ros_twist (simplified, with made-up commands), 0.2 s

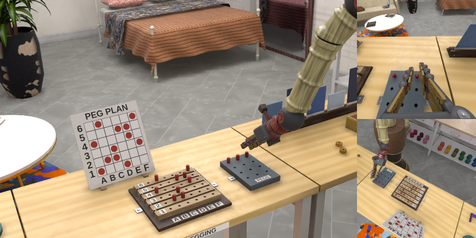R 635 163 79, 75 -7 -65, -9 -100 0, 18. Camera -404 1189 851, 75 -52 -41, -59 -81 -5

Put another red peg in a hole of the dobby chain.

twist: {linear: {x: 0.000, y: -0.001, z: -0.053}, angular: {x: 0.00, y: 0.00, z: 0.00}}
gripper: {position: 0.018}
